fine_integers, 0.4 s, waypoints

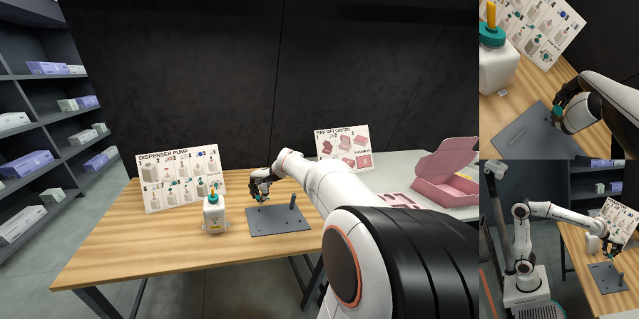R 596 -32 846, 0 -1 -100, 95 32 0, 23, tips 22 45 176, 34 89 178, 8 90 178, -14 61 80, -31 59 72. Base. Camera 31 143 1374, 87 -13 -48, -14 -99 0
59599,-3239,84614,18285,25471,-56,2339,2179,4490,17620,3381,8867,17758,842,9049,17752,-1421,6064,7964,-3107,5945,7228,0,0,0

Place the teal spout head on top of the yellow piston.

57661,2697,91051,23299,21011,-6,862,2275,5868,17220,3307,8205,17570,824,8357,17523,-1460,6048,7987,-3029,5896,7277,0,-6,-6
